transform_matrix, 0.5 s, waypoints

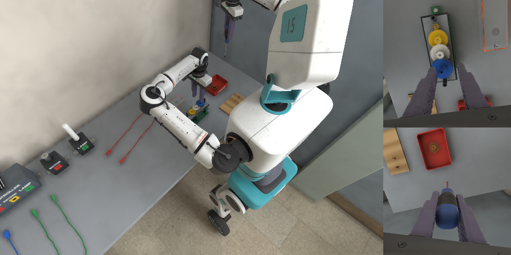R 560 -281 299, -1 -1 -100, 97 -26 0, 29. L 438 20 145, 0 0 -100, 99 12 0, 37. Base. Camera -110 484 1006, 42 -32 -85, -63 -78 -2
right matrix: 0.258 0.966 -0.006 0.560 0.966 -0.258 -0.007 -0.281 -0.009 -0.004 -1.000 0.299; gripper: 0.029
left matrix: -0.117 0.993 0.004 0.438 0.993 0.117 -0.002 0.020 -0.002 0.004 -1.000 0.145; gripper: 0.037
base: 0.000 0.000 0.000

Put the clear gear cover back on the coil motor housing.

right matrix: 0.244 0.970 -0.005 0.560 0.970 -0.244 -0.007 -0.281 -0.008 -0.003 -1.000 0.300; gripper: 0.000
left matrix: -0.127 0.992 0.002 0.521 0.992 0.127 0.000 0.086 -0.001 0.002 -1.000 0.140; gripper: 0.087
